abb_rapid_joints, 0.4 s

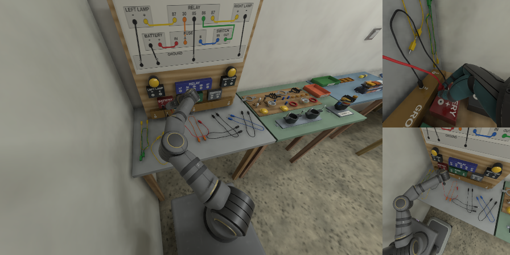R joints -40 73 -82 75 125 82 -144, 666 100 138, 67 1 -74, -1 100 0, 2, tips 11 29 105, 13 48 105, 6 38 53. Torso joints 518. Base. Head -15 48. Camera 16 139 668, 65 -17 -74, -26 -97 0
MoveAbsJ [-40.0,72.8,-81.7,74.9,125.0,81.9,-144.2], vmax, fine, tool0;
g_MoveTo 1.5;
Set_thumb [11.1,28.6,104.8];
Set_index [13.3,47.7,105.5];
Set_middle [5.8,37.7,53.0];
Set_torso [517.9];
Set_base [0.0,0.0,0.0];
Set_head [-14.9,48.1];

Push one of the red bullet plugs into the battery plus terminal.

MoveAbsJ [-36.9,74.0,-80.3,69.7,125.3,80.1,-142.7], vmax, fine, tool0;
g_MoveTo 0.0;
Set_thumb [13.4,43.4,100.0];
Set_index [15.3,34.2,100.3];
Set_middle [5.8,37.7,52.8];
Set_base [0.1,0.0,0.0];
Set_head [-14.8,48.0];
